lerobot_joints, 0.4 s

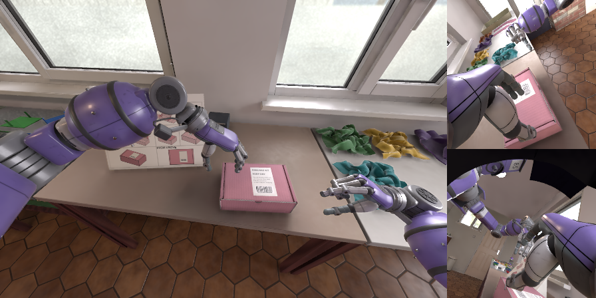R joints 33 47 -4 84 148 -94 -82, 377 -231 958, -12 89 -43, 10 44 89, 42, tips 15 8 125, 15 85 126, 6 43 74, -10 40 66. L joints 98 42 -65 111 96 -71 -20, 437 35 991, -5 -2 -100, -9 100 -1, 62, tips 15 -8 124, 21 -85 126, 4 -86 125, -13 -86 122. Torso joints 419. Base. Head 6 43. Camera 173 8 1305, 73 7 -68, 10 -100 0
{"right_j1.pos": 33.0, "right_j2.pos": 46.9, "right_j3.pos": -3.5, "right_j4.pos": 84.1, "right_j5.pos": 148.0, "right_j6.pos": -94.2, "right_j7.pos": -81.5, "right_grip.pos": 43, "right_thumb_x.pos": 15.4, "right_thumb_y.pos": 7.7, "right_thumb_z.pos": 124.7, "right_index_x.pos": 15.4, "right_index_y.pos": 85.3, "right_index_z.pos": 125.7, "right_middle_x.pos": 6.4, "right_middle_y.pos": 43.3, "right_middle_z.pos": 74.0, "right_ring_x.pos": -10.1, "right_ring_y.pos": 40.2, "right_ring_z.pos": 66.0, "left_j1.pos": 97.7, "left_j2.pos": 42.4, "left_j3.pos": -65.3, "left_j4.pos": 111.2, "left_j5.pos": 95.9, "left_j6.pos": -70.8, "left_j7.pos": -19.6, "left_grip.pos": 65, "left_thumb_x.pos": 14.6, "left_thumb_y.pos": -8.1, "left_thumb_z.pos": 124.5, "left_index_x.pos": 21.0, "left_index_y.pos": -85.2, "left_index_z.pos": 125.7, "left_middle_x.pos": 4.1, "left_middle_y.pos": -85.8, "left_middle_z.pos": 125.5, "left_ring_x.pos": -12.5, "left_ring_y.pos": -86.0, "left_ring_z.pos": 121.9, "t1.pos": 418.9, "forward.pos": 0.0, "left.pos": 0.0, "turn_left.pos": 0.0, "pan.pos": 5.7, "tilt.pos": 42.9}

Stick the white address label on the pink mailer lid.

{"done": true}
